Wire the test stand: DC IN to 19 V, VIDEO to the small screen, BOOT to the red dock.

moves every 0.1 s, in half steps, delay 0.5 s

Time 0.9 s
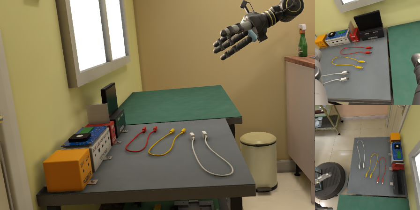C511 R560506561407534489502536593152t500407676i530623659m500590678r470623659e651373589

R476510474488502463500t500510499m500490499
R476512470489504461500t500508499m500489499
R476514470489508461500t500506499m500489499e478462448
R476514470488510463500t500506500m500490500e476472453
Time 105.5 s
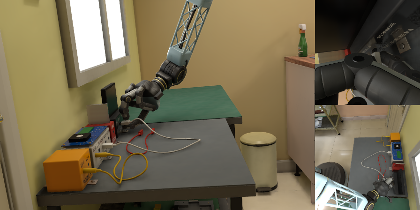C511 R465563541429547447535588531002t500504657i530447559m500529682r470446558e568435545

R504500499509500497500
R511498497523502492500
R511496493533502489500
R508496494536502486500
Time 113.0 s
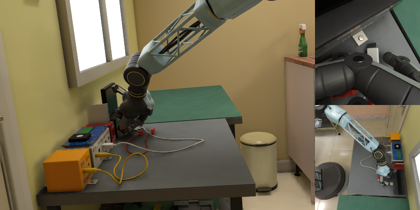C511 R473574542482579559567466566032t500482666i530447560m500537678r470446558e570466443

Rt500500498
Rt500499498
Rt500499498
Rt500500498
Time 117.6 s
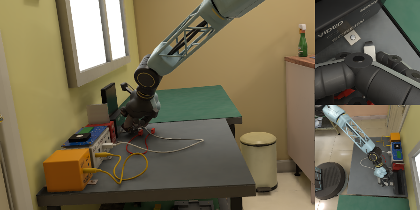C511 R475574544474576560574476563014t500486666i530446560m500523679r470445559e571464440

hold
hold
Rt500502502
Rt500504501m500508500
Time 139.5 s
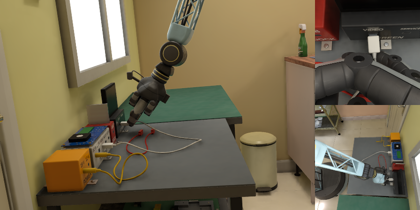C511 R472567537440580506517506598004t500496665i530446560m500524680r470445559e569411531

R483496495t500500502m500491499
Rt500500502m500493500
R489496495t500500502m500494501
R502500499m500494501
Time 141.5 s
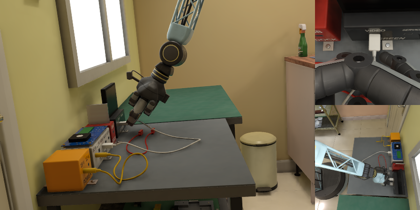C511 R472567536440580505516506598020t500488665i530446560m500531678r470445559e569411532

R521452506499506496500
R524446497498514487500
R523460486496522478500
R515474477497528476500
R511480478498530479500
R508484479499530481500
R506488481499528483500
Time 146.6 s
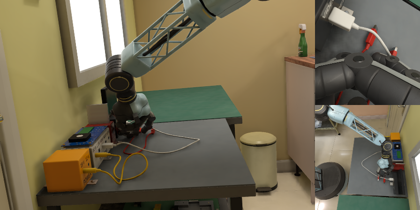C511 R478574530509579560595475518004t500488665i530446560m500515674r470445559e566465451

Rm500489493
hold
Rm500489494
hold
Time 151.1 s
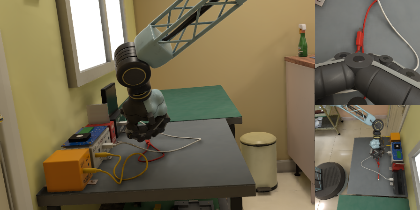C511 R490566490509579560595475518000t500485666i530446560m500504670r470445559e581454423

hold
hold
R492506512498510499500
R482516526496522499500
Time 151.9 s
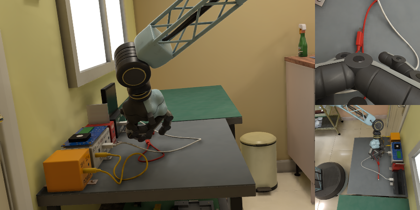C511 R490566490509579560595475518019t500487665i530446560m500530678r470445559e581454423

R497518503t500501499
Rt500501497
hold
Rt500500499
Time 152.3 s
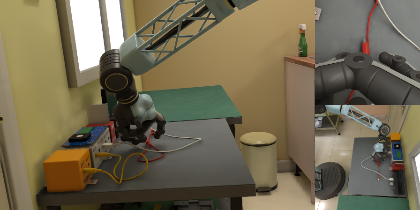C511 R485570496518581556597475505020t500487665i530446560m500530678r470445559e574463435

Rt500499501
Rt500499502
R503500505500504500500t500499502e502512501
R506500508500510500500e504532501
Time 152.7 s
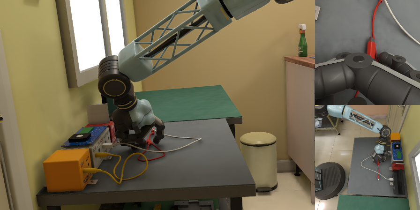C511 R484574498519581555597475503019t500488664i530446560m500530678r470445559e573468438

R505500506500510500500t500500501e503530503
hold
hold
hold
R499500502
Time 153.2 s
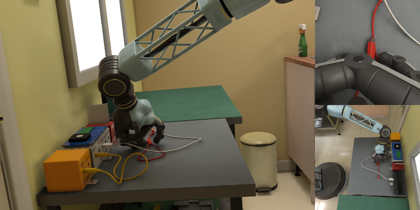C511 R485574498520581555597475502019t500487664i530446560m500530678r470445559e573469437

hold
Rm500494502
Rm500487496
Rm500487496
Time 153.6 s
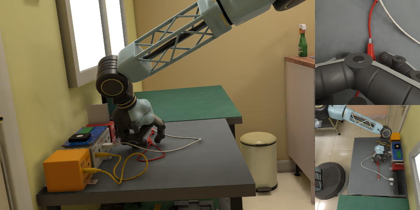C511 R485574499522581554597475498020t500487665i530446560m500530678r470445559e574473438

Rm500487496
Rm500487495
Rt500501498m500488495
Rm500488495
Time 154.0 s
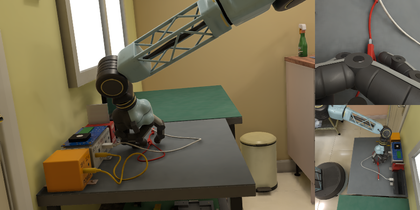C511 R485574499522581554597475498019t500487665i530446560m500530679r470445559e574473438

Rt500501498m500488495
Rt500501497m500488494
Rt500503497
Rt500505496
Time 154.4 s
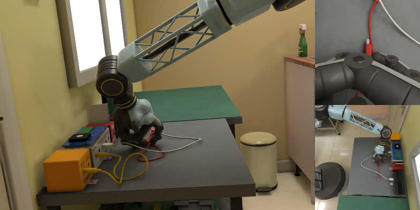C511 R485574499522581554597475498005t500487666i530446560m500516675r470445559e574473438

hold
hold
R498504499502500492500e493522523
R500508500502500486500e489538538
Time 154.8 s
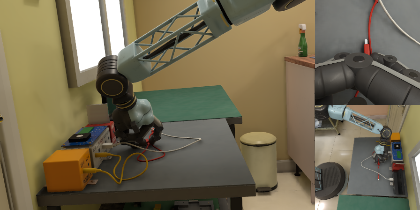C511 R485574499522581554597475498004t500485664i530446560m500513674r470445559e574473438

R501510502501500488500
Rt500506496
R504510501
Rt500507496
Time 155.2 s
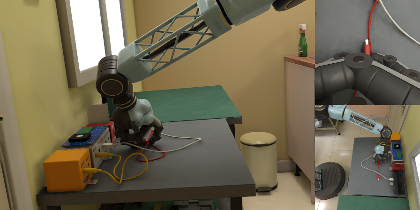C511 R485574499523581554597474498003t500485662i530446560m500512673r470445559e574473438

Rt500511494m500506499
Rt500515493
Rt500517492m500506499
Rt500515493m500506498
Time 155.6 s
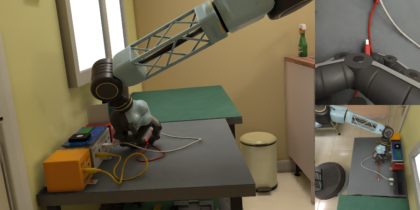C511 R485574499527579555595469498003t500486662i530446560m500513673r470445559e572477443

Rt500509497
Rt500500503m500497497
hold
hold
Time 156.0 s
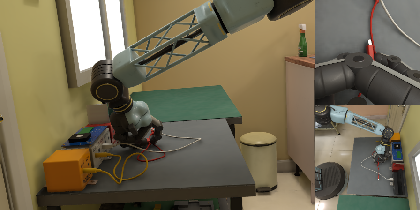C511 R485575499527579555595469498004t500491659i530446560m500519673r470445559e572477443

Rt500487508m500493501
Rt500482510m500494502
Rt500482509m500494502
Rt500483507m500494501
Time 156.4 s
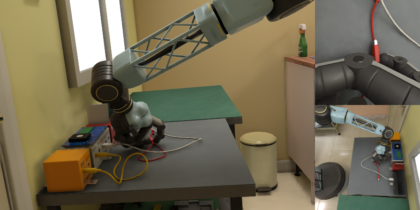C511 R485575499528579555595468498004t500502657i530446560m500529673r470445558e572478444

Rt500486504m500492499
Rt500489501m500493498
Rt500492499m500496497
Rt500495499m500501498
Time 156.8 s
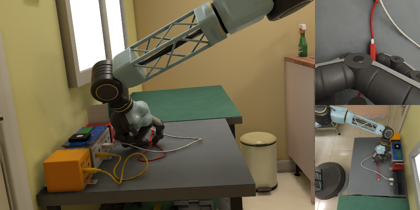C511 R485575499528579555595468498008t500492664i530446560m500523674r470445559e572478444

Rt500499498m500506499
Rt500503497i500500499m500506498
Rt500507498i500500499m500506498
Rt500509498i500501500m500506498
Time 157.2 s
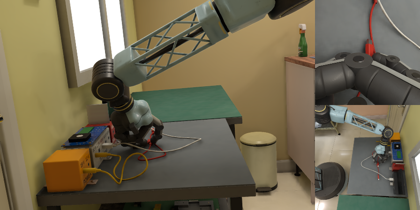C511 R485574499527579555595469498007t500486665i530446560m500517673r470445559e572477443

Rt500510496i500501500m500508500
Rt500508495i500501500m500508501
Rt500502497i500500499
Rt500495499m500503501
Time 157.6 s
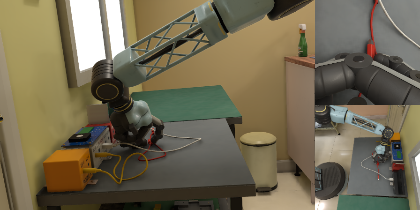C511 R485575499527579555595469498009t500489659i530446560m500521671r470445559e572477443

Rt500492500
Rt500491502
Rt500489504
Rt500487507
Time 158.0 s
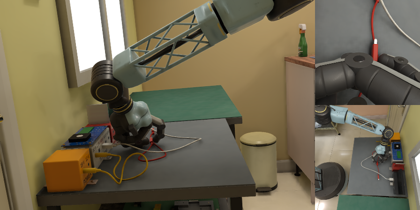C511 R485575499527579555595468498008t500498656i530447561m500530671r470445558e572478443

Rt500487509
Rt500492510
R500504500502500501500t500499508
R501504502506502508500t500504506e516516475
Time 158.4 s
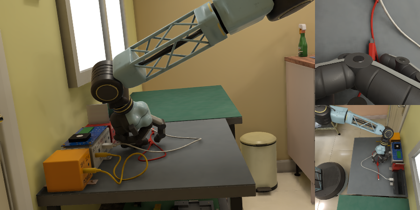C511 R485575499528579555595468498016t500492655i530446560m500531671r470445559e572478443

R505502504509504513500t500507505e534530456
R513500506511502512500t500509503e539546453
R515500505512500508500t500508499e534550464
R508500502510500503500t500503497e524534484
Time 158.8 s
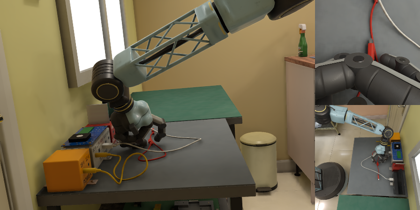C511 R485575499527579555595469498022t500486663i530446560m500531671r470445559e572477443

Rt500491500
R500500500t500491500
Rt500494499m500500502
Rt500500498m500496502
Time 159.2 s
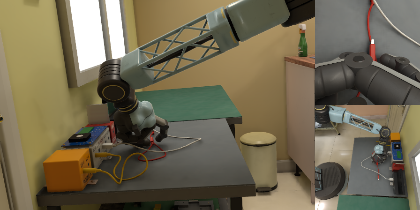C511 R487574499522577559597477495015t500493668i530446560m500531671r470445559e578482435

Rt500501498m500494502
Rt500501499m500494502
Rt500500501m500497502
Rt500500501m500499502
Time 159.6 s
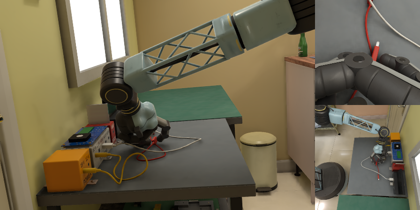C511 R487575500521576562597477494019t500489666i530446560m500531671r470445559e580487433

Rt500503501m500494502
Rm500487496
Rt500503500
Rt500503499m500487495
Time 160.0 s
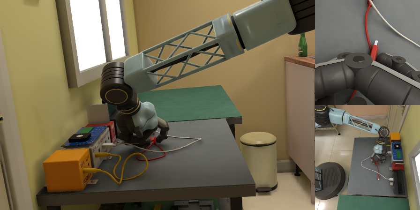C511 R487575499521576562597477494013t500490664i530446560m500526674r470445559e580487433

Rt500505496m500488495
Rm500488495
hold
Rt500505496
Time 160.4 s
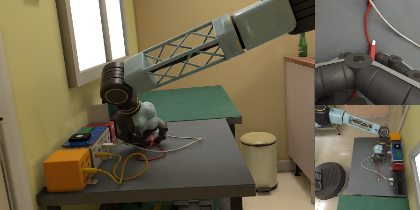C511 R487575499521576562597477494007t500491666i530446560m500522676r470445559e580487433

hold
hold
hold
hold
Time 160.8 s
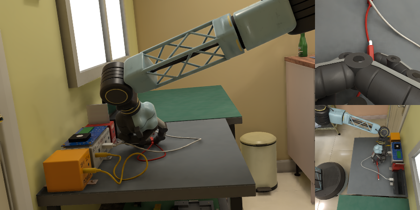C511 R487575499521576562597477494003t500492664i530446560m500518674r470445559e580487433

R501478498
R499458496
R499448489
R499456489
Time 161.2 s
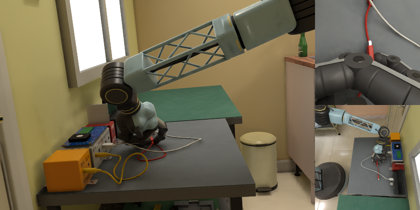C511 R487575499521576562597477494003t500492663i530446560m500518674r470445559e580487433

R498472493
hold
hold
R500500500
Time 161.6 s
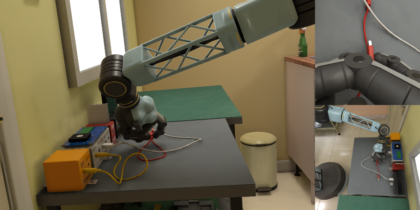C511 R487569499521576562597478494003t500492663i530446560m500518674r470445559e581484431

R500496500499498502500
R502486501496496505500
R504474501490492512500
R504468501482486518500e530452440
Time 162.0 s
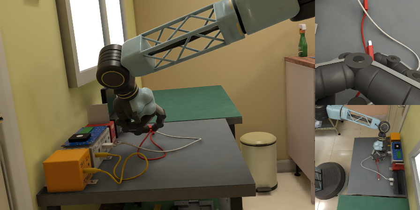C511 R487564497521576562597478494003t500492663i530446560m500518674r470445559e581480429

R502468501477482520500e532442441
R502472501477482522500
R500476500476482524500
R499480498476480524500
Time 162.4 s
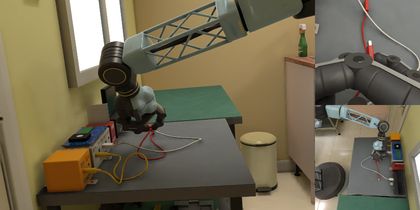C511 R487562497518577561598480497003t500492663i530446560m500518674r470445559e582479427

R497482495476480524500
R495484494476482524500e502416494
R495486494476482524500e493414508
R495486494476480524500e488412519
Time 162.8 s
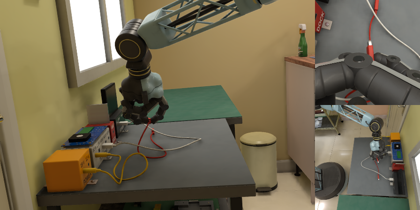C511 R487557497501587550599493509003t500492663i530446560m500518674r470445559e588467415

R495488494474480524500e483418530
R493488494474480524500e482436532
R492492493474480524500e480462532
R490494491476480524500e482484526
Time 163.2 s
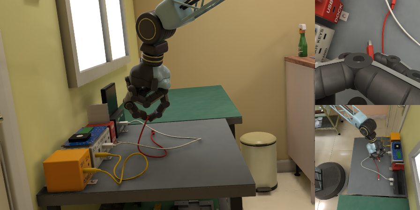C511 R486554496479592533596514522003t500492663i530446560m500518674r470445559e590449411

R490496491474480524500e480502525
R490498493474480526500e474512532
R490500493474480526500e470518537
R490502491474480526500e466522544
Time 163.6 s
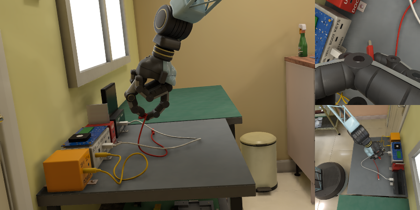C511 R484551494457590509587538532003t500492663i530446560m500518674r470445559e587433416

R490504491474478524500e465528546
R490506493474478524500e461538555
R490510493472478523500e459544561
R488514492472480525500e460544565
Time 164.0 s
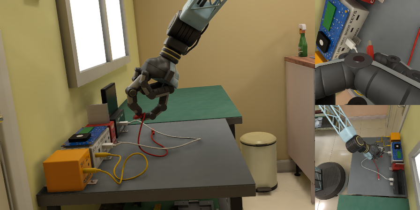C511 R482550492442581488574558534003t500492663i530446560m500518674r470445559e583432422

R487520494474480526500
R485526495474478526500e451542600
R480534496472478523500e448530624
R471544498475480522500e451532636
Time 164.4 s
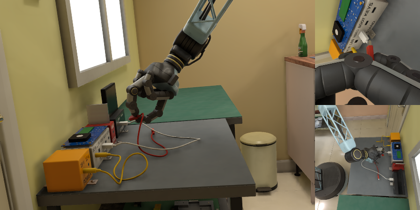C511 R480550490433568469559573533003t500492663i530446560m500518674r470445559e576437431

R465554498480482517500
R463542497486488511500e480542590
R470536497
R481516501498498501500
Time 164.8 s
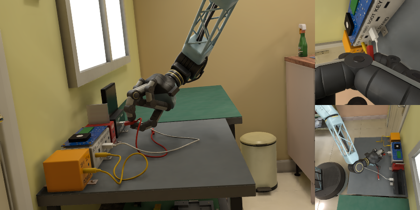C511 R476554488429545446538589524003t500492663i530446560m500518674r470445559e567446446

R496512499
hold
hold
R496502501502496499500
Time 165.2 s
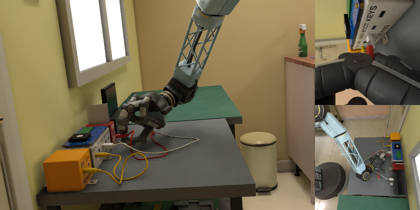C511 R468563488430530435526595516003t500492663i530446560m500518674r470445559e560454469

R489506503504494499500
R486508504504494499500
R486506504
Rt500502502
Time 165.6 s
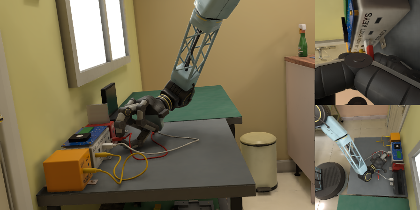C511 R467564488430529435525595516003t500492663i530446560m500518674r470445559e560456473

R498502501t500503502
Rt500505501
Rt500508498
R500502500500498500500t500509495
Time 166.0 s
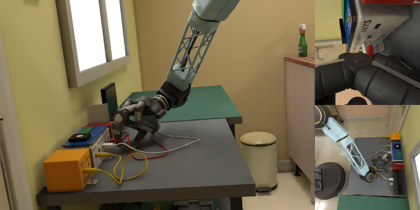C511 R464565488433532433525595519003t500492663i530446560m500518674r470445559e559458474

R500502500502498499500t500507495
R499500502505500497500
R499500502504500499500
hold
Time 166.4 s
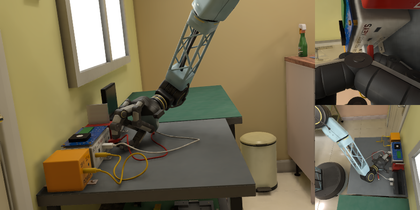C511 R464566489433532433526595519003t500492665i530446560m500518674r470445559e559458475

hold
hold
R500498500
R499496502
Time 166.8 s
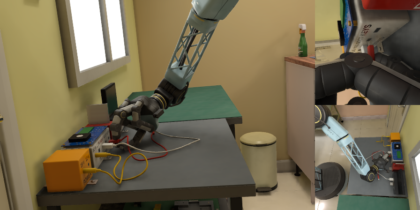C511 R464566489434534434527594521003t500494664i530446560m500520674r470445559e559457474

R497496503
hold
R496500501
R496500499
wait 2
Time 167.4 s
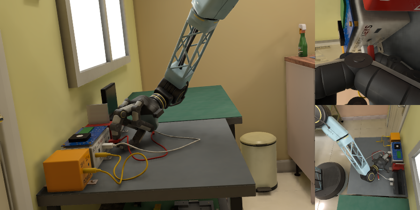C511 R464566489434535434527594522002t500494664i530446560m500520674r470445559e559457474

R487500500
R477500499
R481500501
hold
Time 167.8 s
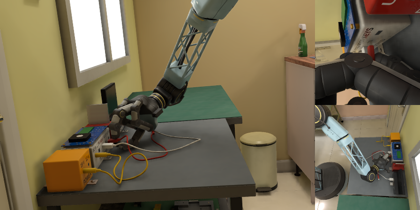C511 R463565489434535434527594522002t500494664i530446560m500520674r470445559e559457475

hold
R496500499
Re499508496
hold
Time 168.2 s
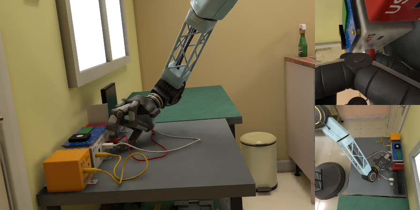C511 R460565489434535434527594522002t500494663i530446560m500520674r470445559e559458476

hold
hold
R504498499
R511498499
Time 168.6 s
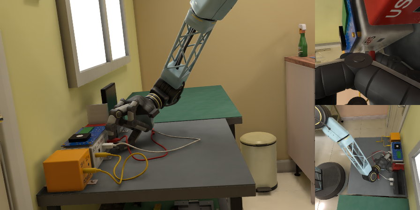C511 R460565489434535434527594522002t500494663i530446560m500520674r470445559e559458476

R517498499
R519498499
hold
R505500497
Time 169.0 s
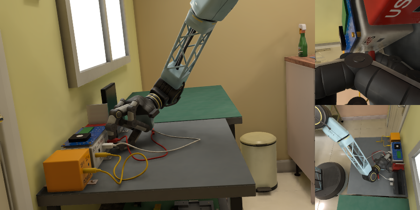C511 R460565489434535434527594522003t500494663i530446560m500520674r470445559e559459475

R501500498
hold
R502498501
R509486505503506497500
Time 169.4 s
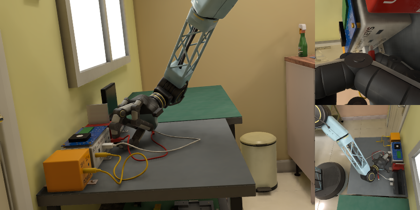C511 R463565489433535434527594522003t500494663i530446560m500520674r470445559e559457474

R512476508507512492500
R508484507515516486500
R501502504524520482500e516460432
R498510501530518482500
R501512498533516481500
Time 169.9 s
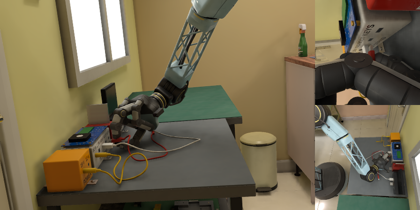C511 R464565489434535434527594522003t500494663i530446560m500520674r470445559e559456474

R503512497533514481500
R506512495535510481500e529484423
R509510497537506482500
R511508497539502482500
